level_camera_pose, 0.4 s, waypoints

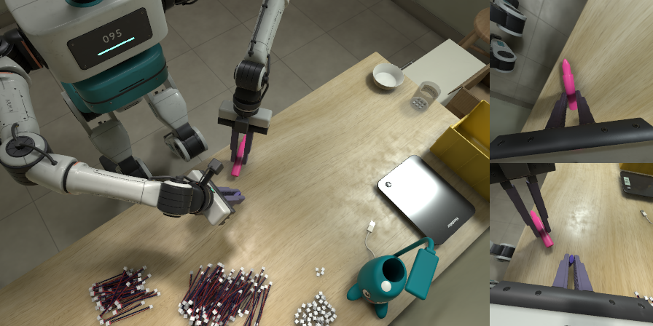R -9 845 334, 46 82 34, 61 -1 -80, 12. L -3 857 456, -9 94 -33, 97 1 -25, 22. Camera 885, 1 89 46, 100 -1 0
R498711333546582534561499420012 L499714364491594467597501475022

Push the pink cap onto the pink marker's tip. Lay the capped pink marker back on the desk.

R497697347555581519572466439000 L508703361484593467597522514000
